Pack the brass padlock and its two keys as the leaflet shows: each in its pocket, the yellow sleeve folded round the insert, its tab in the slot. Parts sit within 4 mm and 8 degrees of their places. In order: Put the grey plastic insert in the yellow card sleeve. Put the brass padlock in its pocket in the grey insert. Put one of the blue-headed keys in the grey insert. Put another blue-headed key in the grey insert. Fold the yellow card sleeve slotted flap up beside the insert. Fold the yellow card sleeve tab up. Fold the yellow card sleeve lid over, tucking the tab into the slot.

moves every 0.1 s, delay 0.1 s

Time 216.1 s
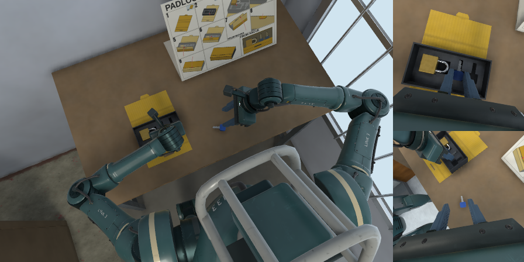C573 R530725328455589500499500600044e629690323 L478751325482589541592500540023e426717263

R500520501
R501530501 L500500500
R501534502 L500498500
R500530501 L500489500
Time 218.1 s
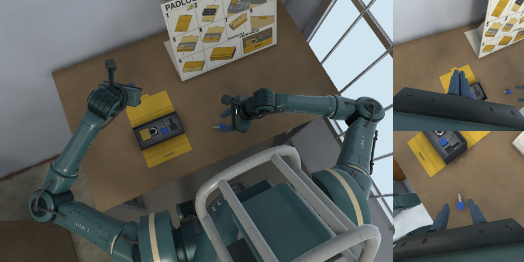C573 R530742328455589500498500600044e630698320 L457707347513580559598500479001e412694257

R500501500500501500500
R500508501500503500500
R500515501499505500500
R500518501500506500500
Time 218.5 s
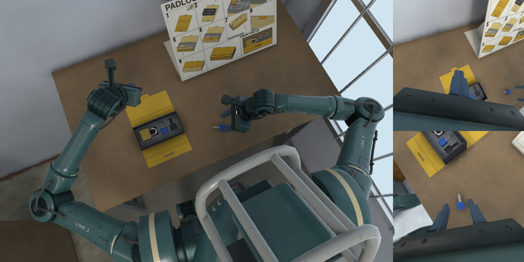C573 R530743328455589500500500600044e630699320 L457707347513580559598500479000e412694257

R500518501500505500500
R500517500
R500514500
R500508500
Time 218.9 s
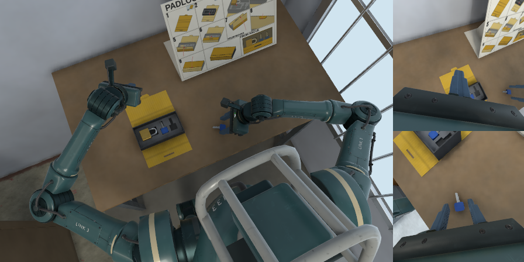C573 R530751329455589503507500600044e630702319 L457707347513580559598500479000e412694257

hold
hold
R500500500500500500497
hold
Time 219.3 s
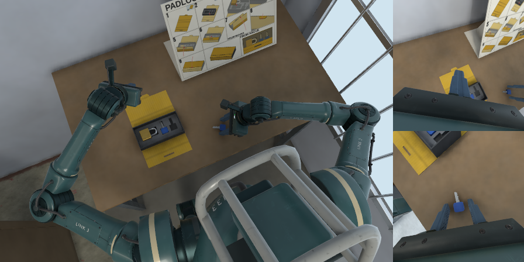C573 R530753329455589503507500600044e630703319 L457707347513580559598500479000e412694257

R500500500500500500497
R500500500500500500497
R500500500500500500497
R500500500500500500497
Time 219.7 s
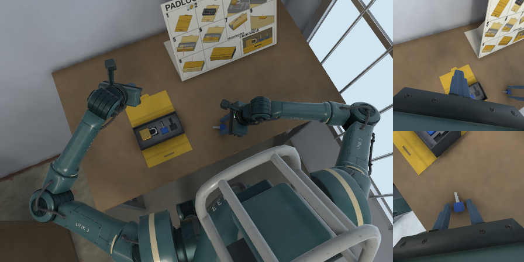C573 R530753329455589503507500600036e630703319 L457707347513580559598500479000e412694257

R500500500500500500497
R500500500500500500497
R500500500500500500497
R500500500500500500497
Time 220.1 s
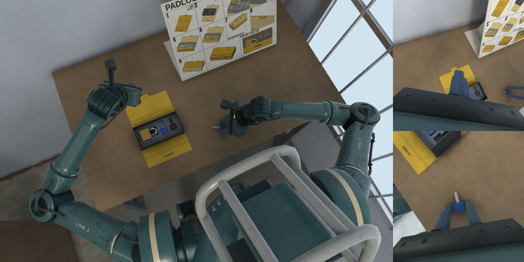C573 R530753329455589503507500600030e630703319 L457707347513580559598500479000e412694257

R500500500500500500497
R500500500500500500497
R500500500500500500497
R500500500500500500497
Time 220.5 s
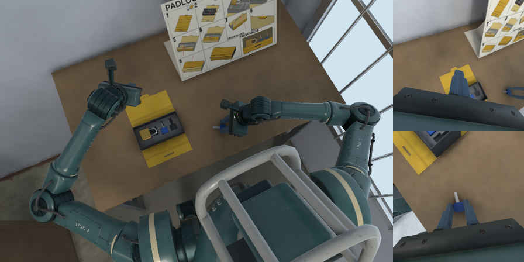C573 R530753329455589503507500600026e630703319 L457707347513580559598500479000e412694257

R500500500500500500497
hold
R500500500500500500497
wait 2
R500489500
R499477500500501500500
R491474500500506500500
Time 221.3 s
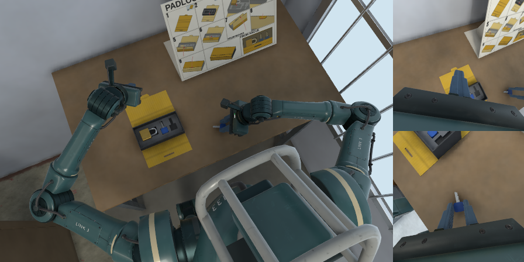C573 R530750329454589503507500600023e630703319 L457707347513580559598500479000e412694257

R482477500500513499500
R471484501500520499500
R464492501500526499500
R461497501500528499500
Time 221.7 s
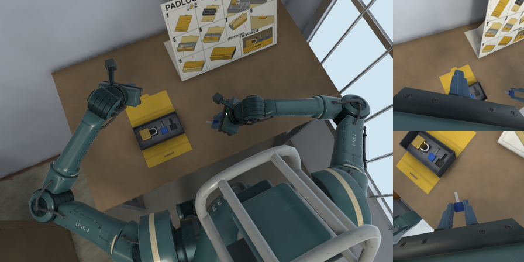C573 R520742329457589513530500596023e622701324 L457707347513580559598500479000e412694257

R460498500500529500500
R461499500500529500500
R461501500500529500500
R462503500500528499500
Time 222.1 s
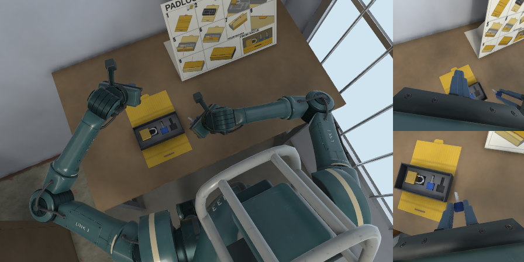C573 R503741329466589530567500574023e598704328 L457707347513580559598500479000e412694257

R463505499500527499500
R468504499501524500500
R476503499501518500500
R488502499500510500500
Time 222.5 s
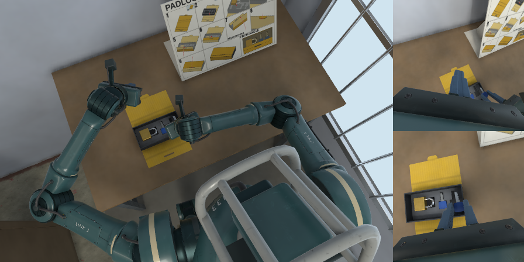C573 R488742329480589541590500544023e574705325 L457707347513580559598500479000e412694257

R496501500
hold
hold
R497503501501499501500
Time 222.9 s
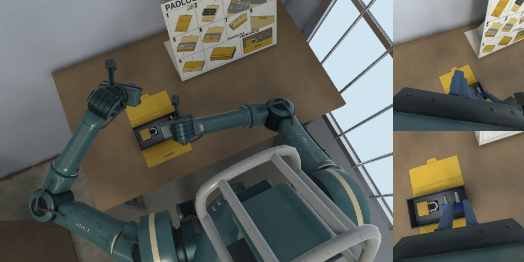C573 R486743329483589542592500539023e569705323 L457707347513580559598500479000e412694257

R495508502502498501500
R496511501
R498512501
R499512500
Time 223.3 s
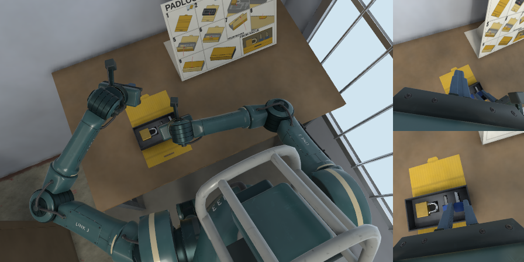C573 R485746330481588543591500541023e568706323 L457707347513580559598500479000e412694257

R500511500
R500507500
hold
hold
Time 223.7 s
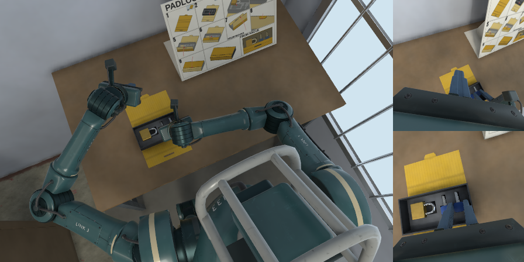C573 R485750330481588543591500541023e569708322 L457707347513580559598500479000e412694257

hold
R500502500
R501505500
hold
R500502500
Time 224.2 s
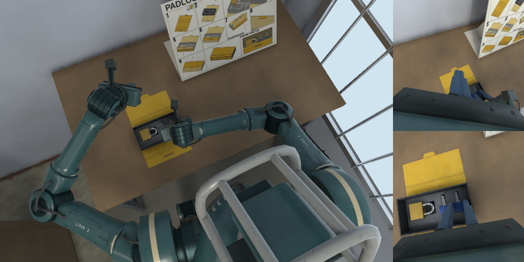C573 R485751330481588543591500541023e569709322 L457707347513580559598500479000e412694257

hold
hold
R500501499499500499504
hold
R500501500500500500500
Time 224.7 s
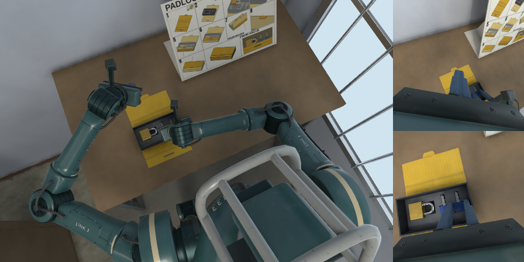C573 R485751330482589543591499541026e569709322 L457707347513580559598500479000e412694257

hold
hold
hold
R500495500 L500507495499499501500
R500484500 L501517487497499501500
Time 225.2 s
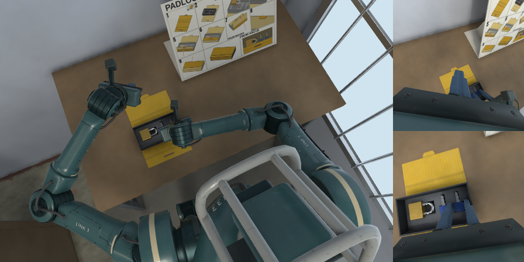C573 R485751329482589543591499541027e569709322 L457707347513580559598500479000e412694257

R500478498500495501497 L503529478495500501500
R502479494501488501500 L504540470494500501500
R504486490502481502497 L504547467494499501500
R505493486502476503500 L504550467493499501500
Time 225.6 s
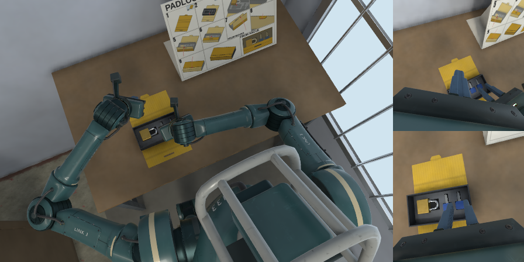C573 R485744328478588541588500548024e570706324 L458718338511583554598500480000e410696250

R506499483502473504497 L503544472494500501500
R507500482502472504500 L502533479496500501500
R507501482501472504497e530498506 L502520488497500501500
R507501482501471505500e529497504 L501509495
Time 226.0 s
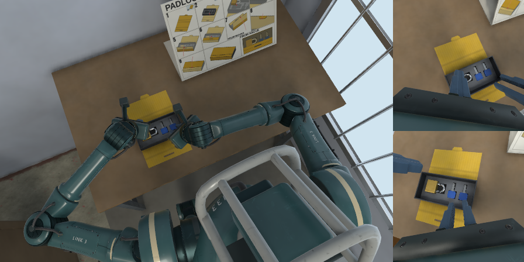C573 R487742322461586534567501575019e582705327 L459735326510587548598500480000e409699240

R507501482500471505497e528497503
R507502481500472504500
R507502481500472505497
R508503481499472505500
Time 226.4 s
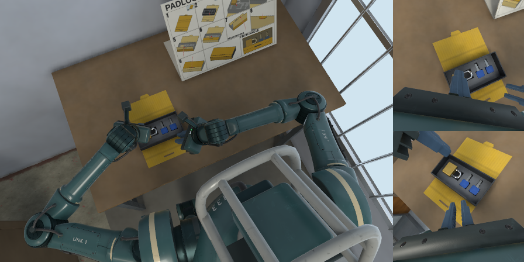C573 R491743313444582511524503597013e594704328 L460739324509588546598500480000e409699240

R509503481498472504497
R509504480498471504500
R509504482498474504497
R508504485499478504500
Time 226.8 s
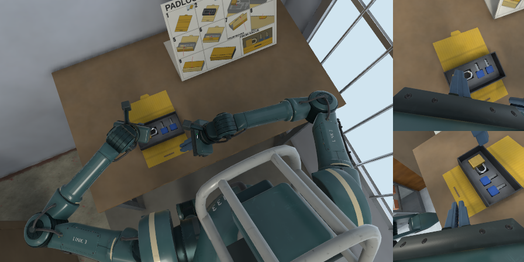C573 R494744305440579485481505598004e601704328 L460739324509588546598500480000e409699240

R505502490499485503500
R502501495499493501500
hold
hold
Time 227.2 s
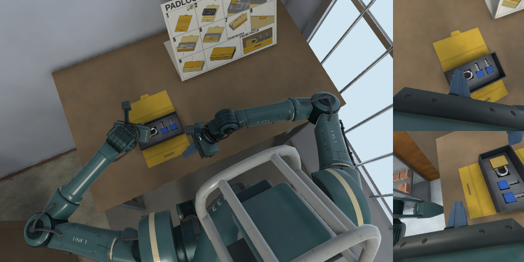C573 R497746300442576470459505591000e603705327 L460739324509588546598500480000e409699240

hold
R500507501501500500500 L502509500
R500515502501499500500 L504517500500501500500
R500517502e500505498 L504520500
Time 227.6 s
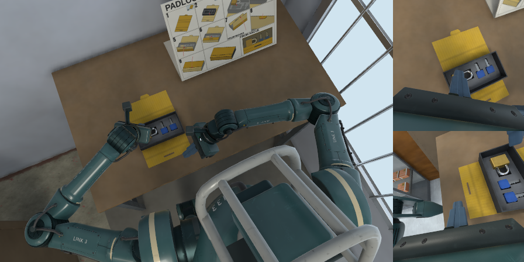C573 R497748300443576470459505591000e603705327 L460742324509588546598500480000e409700240

R500515502e500503499 L502518500
R500513501 L500517499
R500511501 L500513500
R500506501 L500508500
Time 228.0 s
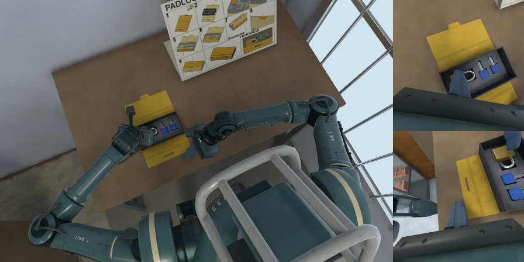C573 R497754301443576470458505591000e603707326 L461749324509588546598500480000e410703240

hold
hold
R500502502
R499501504
R498501506
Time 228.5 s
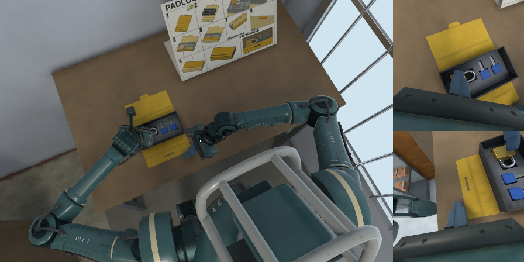C573 R497754301443576469458505591000e603708326 L461749324509588547598500480000e410703239

R497501506
hold
R498500503
R499499503501500500500
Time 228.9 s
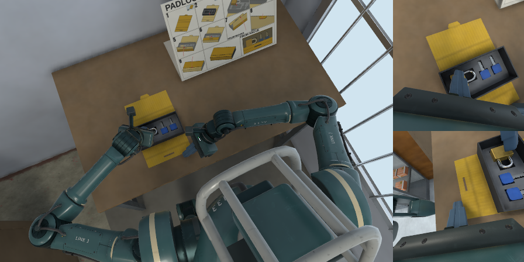C573 R496754302443576469458505591000e603708326 L461749324509588547598501480000e410703239

R499498503
R498496502
R498493502
R498490503
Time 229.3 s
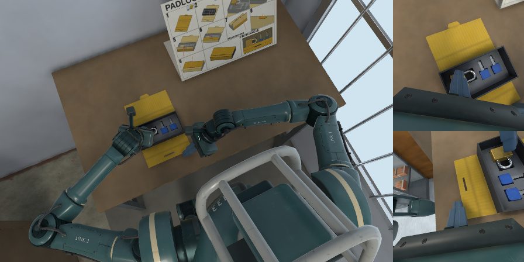C573 R496753302444577470458505591000e602707326 L461749324509588547598501480000e410703239

R497487504
R496486505
R496485507
R495484509501500501500
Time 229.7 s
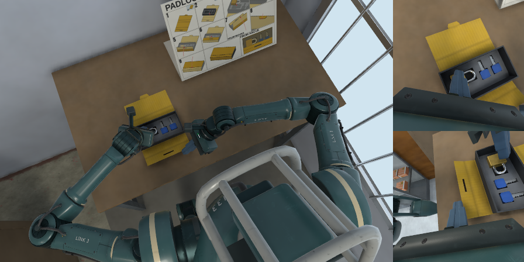C573 R496748304444577470458505591000e602705327 L461749325509588547598501480000e410703239

R494484510502500502500
R493486512503500502500
R492487514504500502500
R491489517505501503500
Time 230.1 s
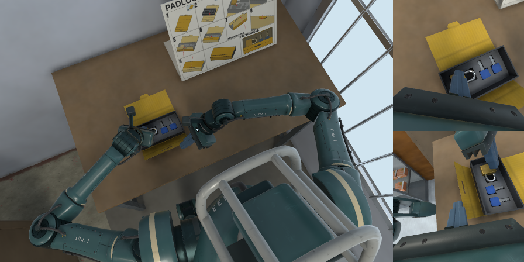C573 R494742308443577472458502591000e601702329 L461749325509588547598501480000e410703239

R490492518505501503500
R490497518503500502500
R490501518502500501500
R491504517
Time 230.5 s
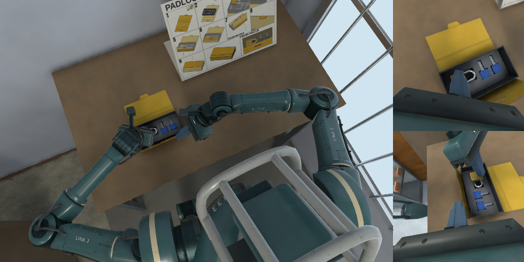C573 R491739314440576476458496591000e599699329 L461749325509588547598501480000e410703239

R493505516499500500500
R494508513497500499500
R495511511496500498500
R496515508
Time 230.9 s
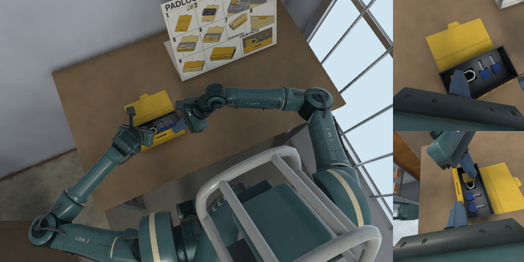C573 R487741321441576474458498591000e596701329 L461749325509588547598501480000e410703239

R498517505
R500512501
R500506500
hold
